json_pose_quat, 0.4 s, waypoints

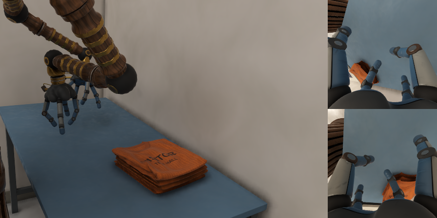R 295 248 977, 12 -5 -99, 91 -40 14, 45, tips 0 -45 179, 116 0 177, 0 20 179, -116 0 177. L 477 535 970, -26 -45 -85, -18 89 -42, 39, tips 0 42 179, 116 0 177, 0 -17 179, -116 0 177. Base. Camera -144 -1100 1489, 56 77 -30, 82 -57 7
{"right": {"position": [0.295, 0.248, 0.977], "rotation": [0.057, 0.836, 0.545, 0.037], "gripper": 0.045, "thumb": [0.000, -0.045, 0.179], "index": [0.116, 0.000, 0.177], "middle": [0.000, 0.020, 0.179], "ring": [-0.116, 0.000, 0.177]}, "left": {"position": [0.477, 0.535, 0.970], "rotation": [0.148, 0.056, -0.961, 0.226], "gripper": 0.039, "thumb": [0.000, 0.042, 0.179], "index": [0.116, 0.000, 0.177], "middle": [0.000, -0.017, 0.179], "ring": [-0.116, 0.000, 0.177]}, "base": [0.000, 0.000, 0.000]}

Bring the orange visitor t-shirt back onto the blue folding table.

{"right": {"position": [0.327, 0.207, 0.985], "rotation": [0.052, 0.802, 0.593, 0.037], "gripper": 0.043, "thumb": [0.000, -0.034, 0.179], "index": [0.146, 0.000, 0.157], "middle": [0.000, 0.030, 0.179], "ring": [-0.146, 0.000, 0.158]}, "left": {"position": [0.460, 0.496, 0.977], "rotation": [0.118, 0.140, -0.958, 0.222], "gripper": 0.040, "thumb": [0.000, 0.030, 0.179], "index": [0.141, 0.000, 0.162], "middle": [0.000, -0.030, 0.179], "ring": [-0.140, 0.000, 0.162]}}
